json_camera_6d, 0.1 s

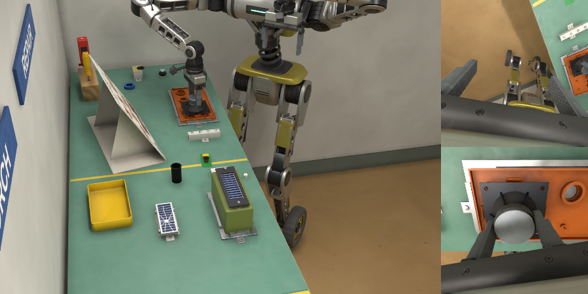R -101 -191 2167, -1 84 55, -43 -50 75, 56. L 202 -330 1806, -1 84 55, -88 -26 39, 110. Base. Camera 1090, 1 -84 -54
{"right": {"position": [-0.101, -0.191, 2.167], "rotation": [-0.901, 0.229, -0.369, -0.434, -0.495, 0.753], "gripper": 0.056}, "left": {"position": [0.202, -0.330, 1.806], "rotation": [-0.469, 0.478, -0.743, -0.883, -0.262, 0.389], "gripper": 0.110}, "base": [0.000, 0.000, 0.000]}

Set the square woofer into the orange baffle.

{"right": {"position": [-0.101, -0.188, 2.168], "rotation": [-0.901, 0.229, -0.368, -0.433, -0.496, 0.753], "gripper": 0.046}, "left": {"position": [0.203, -0.330, 1.806], "rotation": [-0.469, 0.478, -0.743, -0.883, -0.262, 0.389], "gripper": 0.110}, "base": [0.000, 0.000, 0.000]}
